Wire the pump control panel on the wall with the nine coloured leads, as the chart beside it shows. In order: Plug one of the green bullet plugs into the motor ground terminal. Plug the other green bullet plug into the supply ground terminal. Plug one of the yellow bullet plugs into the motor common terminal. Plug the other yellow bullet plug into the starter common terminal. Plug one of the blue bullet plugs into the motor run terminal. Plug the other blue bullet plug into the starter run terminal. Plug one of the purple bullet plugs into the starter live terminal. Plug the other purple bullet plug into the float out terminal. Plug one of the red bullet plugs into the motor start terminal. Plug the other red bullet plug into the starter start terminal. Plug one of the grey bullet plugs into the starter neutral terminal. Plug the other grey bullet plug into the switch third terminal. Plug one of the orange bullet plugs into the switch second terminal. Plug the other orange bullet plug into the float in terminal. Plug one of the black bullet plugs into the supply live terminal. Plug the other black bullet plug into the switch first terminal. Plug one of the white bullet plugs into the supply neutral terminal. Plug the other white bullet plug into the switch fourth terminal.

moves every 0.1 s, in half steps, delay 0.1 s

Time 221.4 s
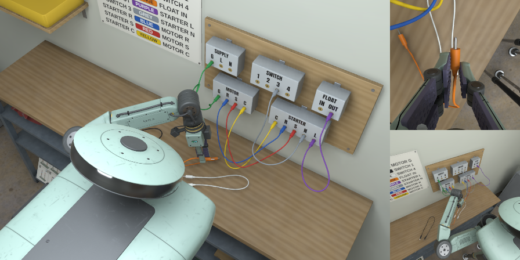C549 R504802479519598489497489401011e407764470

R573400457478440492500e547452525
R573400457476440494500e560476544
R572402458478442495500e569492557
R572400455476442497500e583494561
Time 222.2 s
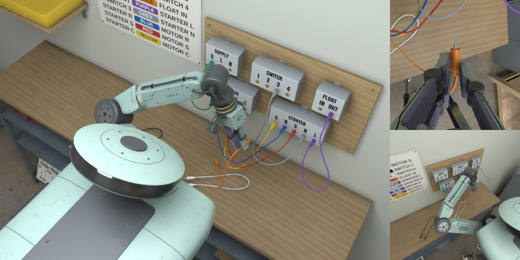C549 R533761460536592483567461436011e438752487

R551432470489484493500e572484520
R546438471491490492500e566482513
R536444478492492494500e559488511
R525452489495494494500e539488503
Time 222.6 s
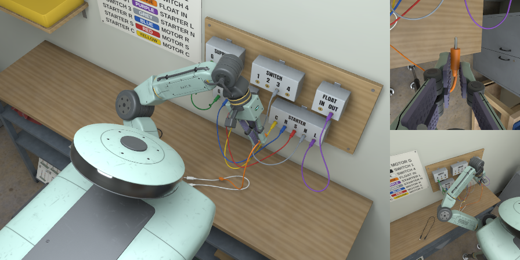C549 R543747454542588480571454447011e452749490

R506468510496496495500
R482482531499498498500
R460494558504498505500
R448500578508498509500e466510497
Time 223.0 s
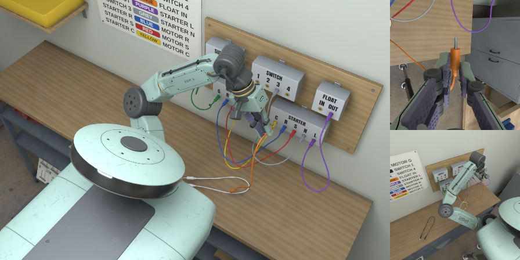C549 R542741458544587479572452450011e452750490

R452506592509498511500e467502491
R469510600509498511500e481502495
R496516600e505508506
R520522595504500505500e522512513
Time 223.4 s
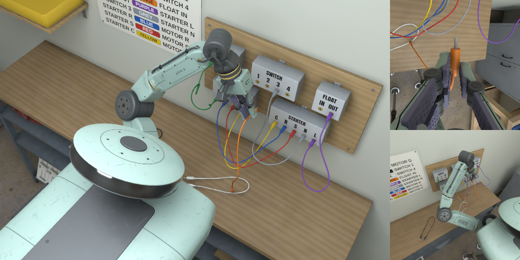C549 R534742478538591484576459449011e448751490

R534526581504500505500e532508513
R540528569504500505500e535502510
R536524556507498505500
R530518545507498505500
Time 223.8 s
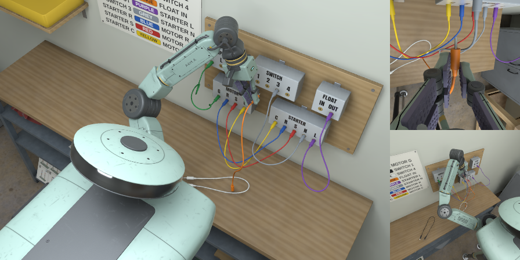C549 R541748494535592485577463448011e455752493

R523510530
R514506517
R506502508
hold
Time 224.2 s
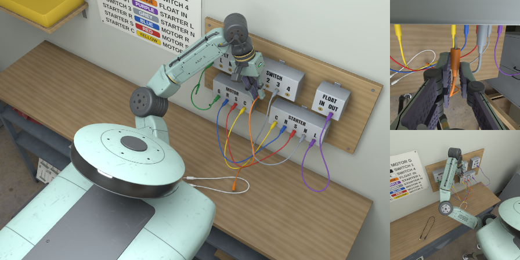C549 R545750500534593488578465448011e458752493

R500500500
hold
hold
hold
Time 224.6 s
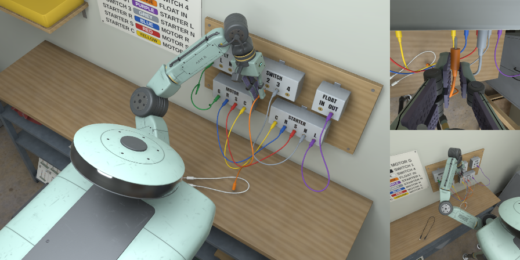C549 R545750500534593488578465448011e458752493

hold
R503500503498498501500
R506498508
R508498509498498501500
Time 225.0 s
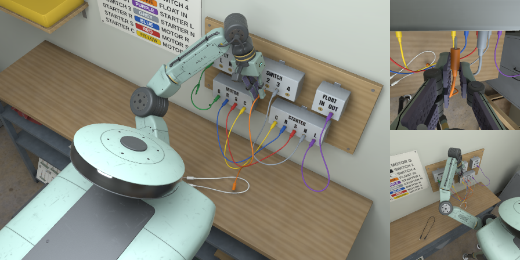C549 R545750501533593488578465448011e459752493

R506500510
R505500509
R506500508
R508500509
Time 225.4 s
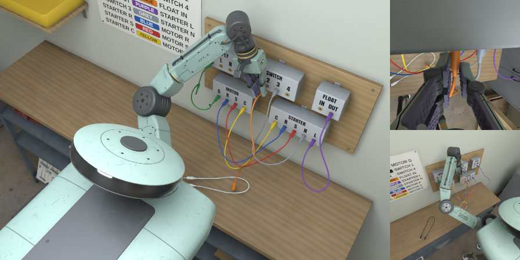C549 R547749503533593487579465449011e461752493

R506500510
R507500512
R509502514
R510502512
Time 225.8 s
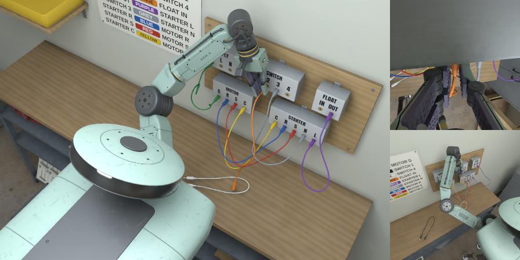C549 R548749504533594487579465449011e463752494

R512502514
R511502517
R511502517
R510502515
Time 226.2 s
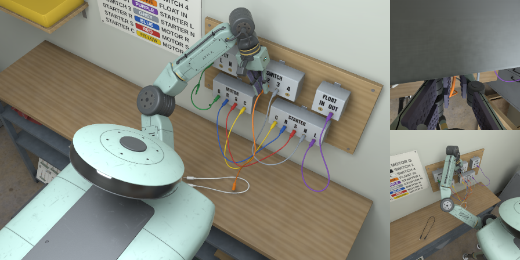C549 R548749505532594486579466449011e464752494

R511502517
R510502515
R509502511
R506502508
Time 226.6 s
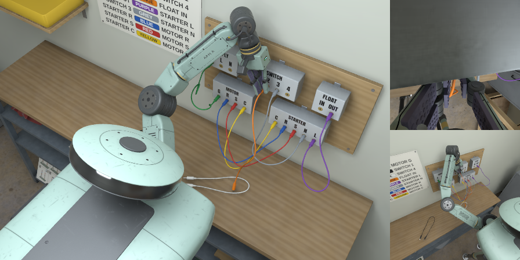C549 R549749506531594486579466449011e465752494

R505502506
hold
hold
R503502503
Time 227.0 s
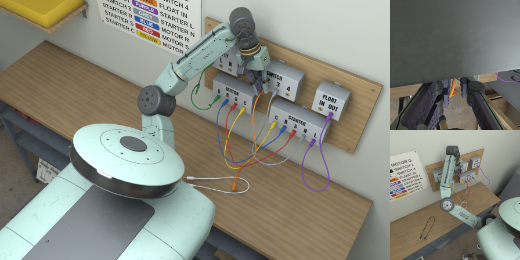C549 R549749506532594487579466449011e464752494

R500502500e490496498
R499500498
R499500498500500500510
R499500498500500500509
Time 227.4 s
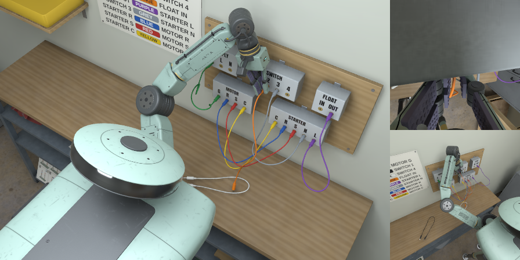C549 R549749505533594487579465449011e463751493

hold
hold
hold
hold
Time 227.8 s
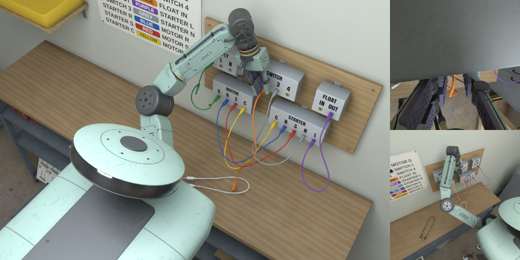C549 R548749505533594487579465449020e463751493

R496492498500500497500
R492482496
R481472490499500493500
R472466479499500490500
R460468455498500491500
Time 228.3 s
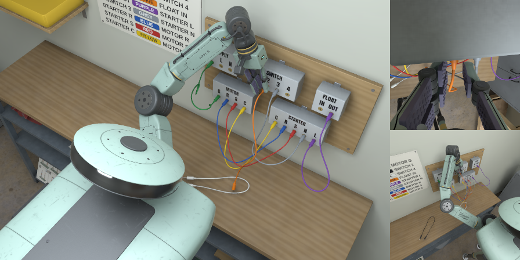C549 R546745504537592487577462449020e459751493

R451474432498500494500e448498488
R446480414498504494500e440500488
R443486401502510496500e444504487
R453496404510524497500e464508494
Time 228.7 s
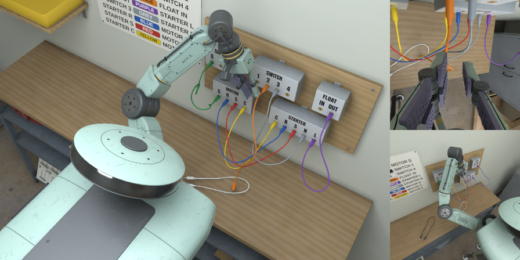C549 R535740488542590486574458448020e447751490

R461504407520538499500
R471510412530552501500
R478518421535562504523e499488493
R484534435537566510500e499486493
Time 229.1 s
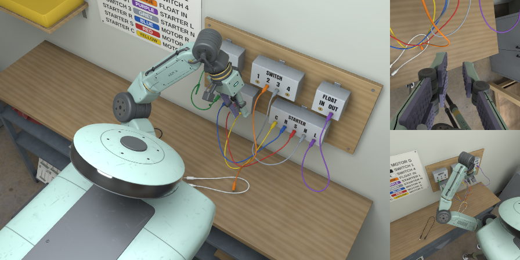C549 R527741469539592491554469422020e445752489

R486550452537568513500e496490493
R491568474534566516500e497502500
R494582490534568519500e498508504
R496588495531568521500e494508502
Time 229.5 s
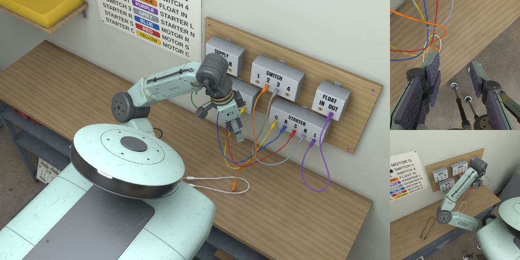C549 R524753460527596501510498401043e444751489

R496588498528566521500e498510504
R496588498526568522500e498510504
R497586500524568519500e496506501
R496588498522568520500e500510506
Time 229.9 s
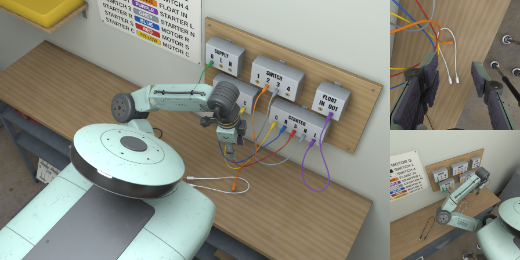C549 R524772460514598511460516410043e443753490

R497588497519568523500e505508506
R497586497515568527500e513508510
R496588498507568530500e530522520
R496586498501568533500e530516517
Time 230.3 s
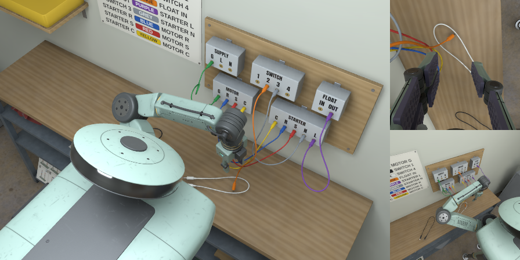C549 R523792459504598519418514444043e446757492

R496588498496568535500e533516517
R497584497490566535500e537520519
R499586498487564532500e536516514
R502588506488560526500e535528517
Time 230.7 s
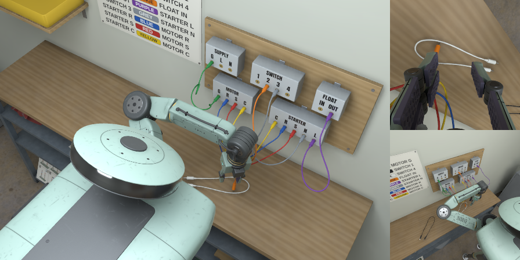C549 R522811459487598516401488491043e454760496

R509590514493558519500e533526514
R518582524502550509500e524506506
R524566535514540498500e515502503
R530540545524528488500e504502502
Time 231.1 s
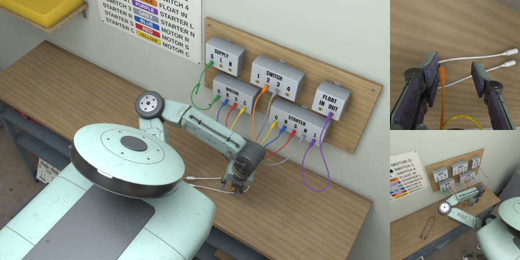C549 R525830463481596521408475530043e460763498

R533520548524516482500e497500500
R528506542518506485500
R520500527512502490500
R512498514
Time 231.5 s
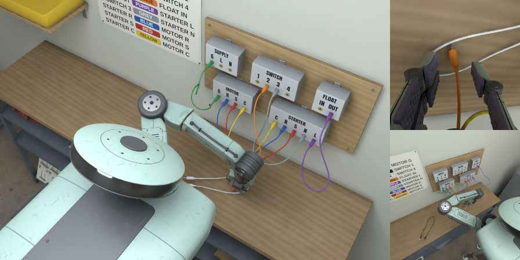C549 R531834472493593536409479537043e460764498

hold
hold
hold
R497498500500494497500
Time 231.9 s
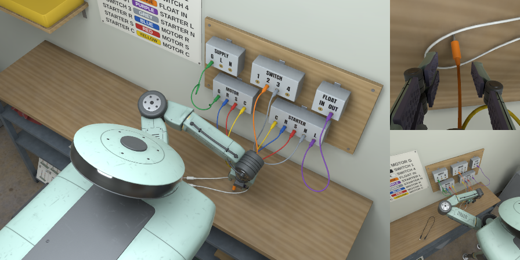C549 R532834473494593538409479537043e460763498

R493494498500486494500
R491492495504476492500
R488490492508468491500
R491492489514464491500
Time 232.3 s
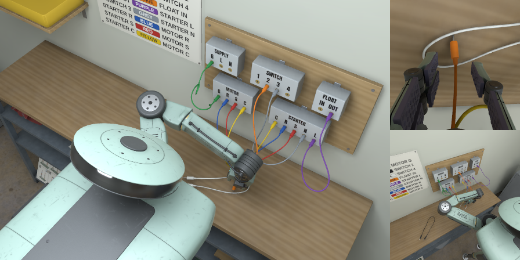C549 R530833472493592538404483524043e460762498

R496494485520464493500
R500500484527472498500
R504504483534478503500e610458481
R510508484536482512500
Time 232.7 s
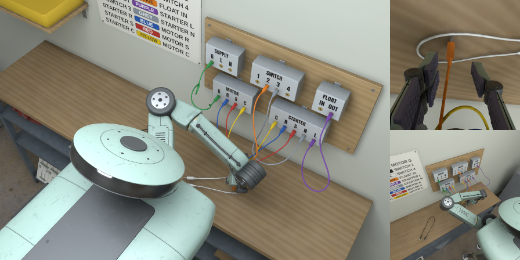C549 R529832469486585551401485499043e476755495

R515508487535486517500
R519510492531490524500
R519510495526492528500
R516508497518494524500
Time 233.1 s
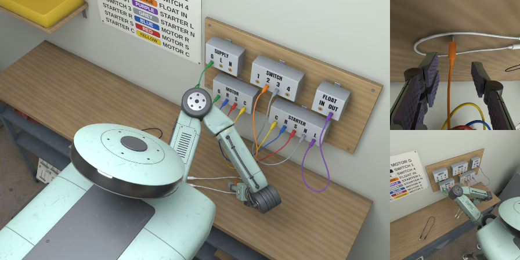C549 R533834467470566568405473484043e504755489

R513506500509498516500
R506504500502500509500
hold
R500500500500500500500
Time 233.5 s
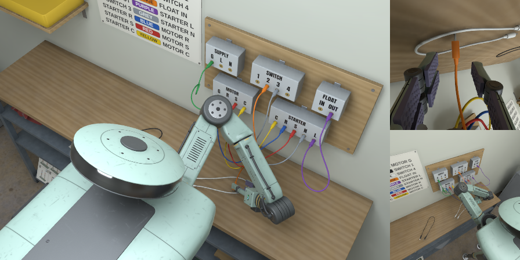C549 R535835467461558572409464480043e511757487

hold
R500500500500500500479
R496504501500496497500
R490508503500490497500
R489512515500486497500
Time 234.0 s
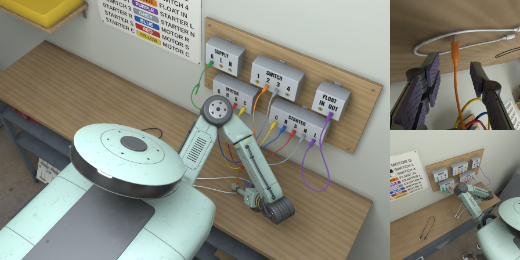C549 R534836467460558570409465477033e510758487

R491516523502486496500
R491518526500490497500e484502509
R491516523
R493512516
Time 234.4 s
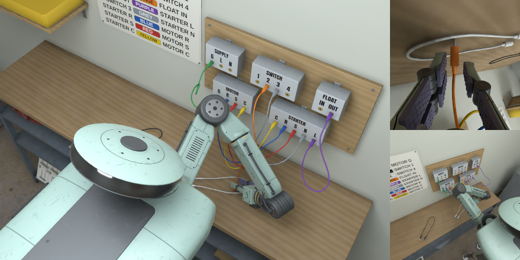C549 R532839472456559567411467470022e506758489

R495508507
hold
R500500500
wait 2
R500500500502500499478
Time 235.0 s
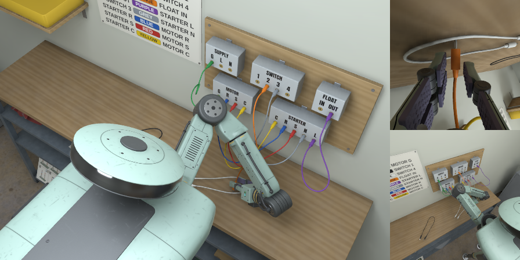C549 R531840473456559568410467470022e506759490

hold
hold
hold
hold
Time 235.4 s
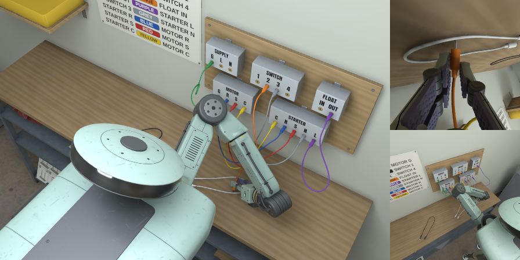C549 R531840473456559568410468470011e506759490

hold
hold
hold
R497494490497500497500
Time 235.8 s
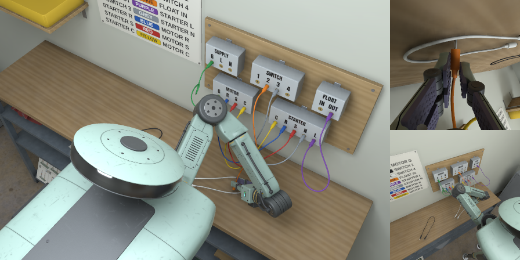C549 R531840473456559568410468470011e506759490

R491486476494498492500
R485472458487492482500
R484460443480484473500
R487450438476474465500
